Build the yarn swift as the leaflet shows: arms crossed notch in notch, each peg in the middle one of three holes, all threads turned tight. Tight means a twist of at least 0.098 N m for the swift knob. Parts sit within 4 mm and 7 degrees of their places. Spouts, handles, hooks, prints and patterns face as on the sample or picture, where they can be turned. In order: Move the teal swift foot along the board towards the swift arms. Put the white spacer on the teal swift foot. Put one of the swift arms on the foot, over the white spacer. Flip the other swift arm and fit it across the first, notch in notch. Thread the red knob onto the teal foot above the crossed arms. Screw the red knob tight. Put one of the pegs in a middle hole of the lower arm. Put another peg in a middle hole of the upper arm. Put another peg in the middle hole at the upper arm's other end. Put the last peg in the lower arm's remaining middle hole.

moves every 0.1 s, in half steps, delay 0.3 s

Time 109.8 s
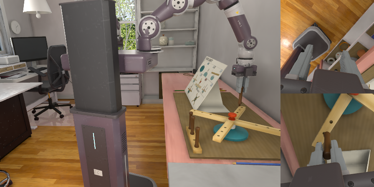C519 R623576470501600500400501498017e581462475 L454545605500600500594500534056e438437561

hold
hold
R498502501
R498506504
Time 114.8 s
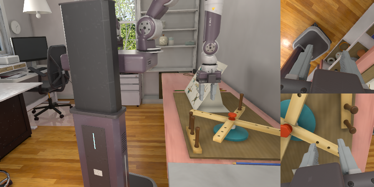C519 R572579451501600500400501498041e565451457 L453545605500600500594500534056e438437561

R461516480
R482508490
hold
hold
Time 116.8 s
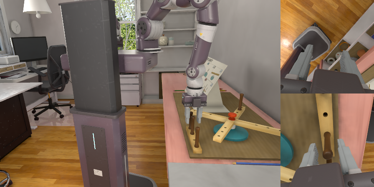C519 R556600440500600499400500498041e559472437 L453545605500600500594500534056e438437561

hold
hold
hold
hold
R498498501500500500494
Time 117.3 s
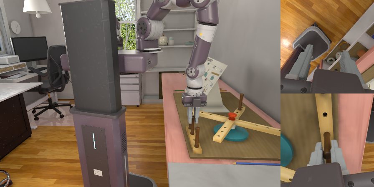C519 R556600440500600499400500498017e559472437 L453545605500600500594500534056e438437561

R498494501
R500486500
R500474500
R500462500
R510452501
R529448500
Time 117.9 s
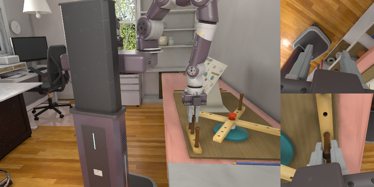C519 R556598440500600499400500498017e559471438 L453545605500600500594500534056e438437561

R553448497
R575452494
R591460489502500499500
R597468485
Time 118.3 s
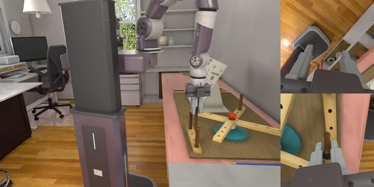C519 R560587440500600499400500498017e558461442 L453545605500600500594500534056e438437561

R599470484
R601474483
R598480479
R597486473
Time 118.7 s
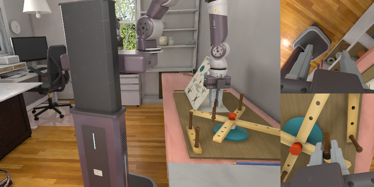C519 R581579437500600500400500498017e562455448 L453545605500600500594500534056e438437561

R598492468
R598496463
R594500461
R589502461
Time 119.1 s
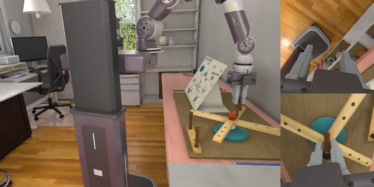C519 R603575432500600500400500498017e568458450 L453545605500600500594500534056e438437561

R575502468
R552500478
R527500487
R507498493
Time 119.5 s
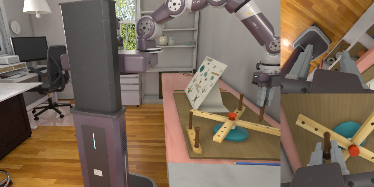C519 R623576424500600500400500498017e576470448 L453545605500600500594500534056e438437561

hold
R497498499
hold
R498502501
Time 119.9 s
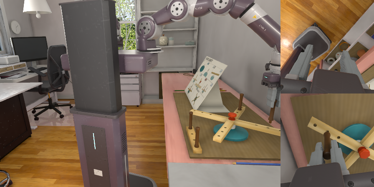C519 R629576422501600500400501498017e578477448 L453545605500600500594500534056e438437561

R498504501
R498508504498500501500
R498514508
R498518508
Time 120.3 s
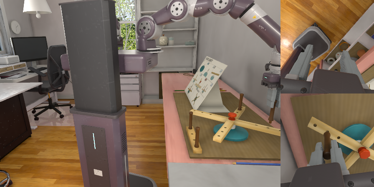C519 R629576422501600500400501498017e578477448 L453545605500600500594500534056e438437561

R499520506
R499518503500500500500
R498518501501500502500
R500518500501500502500
